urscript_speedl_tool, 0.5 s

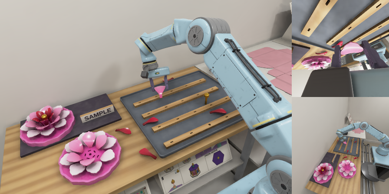R 0 510 761, 12 94 -33, 99 -14 -2, 49. Base. Camera 615, -5 59 81, 100 8 0

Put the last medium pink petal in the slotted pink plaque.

speedl(in_tool([-0.108, -0.064, 0.009, -0.05, 0.08, 0.69]), a=5)
rq_move(111)
set_base([0.000, 0.000, 0.000])
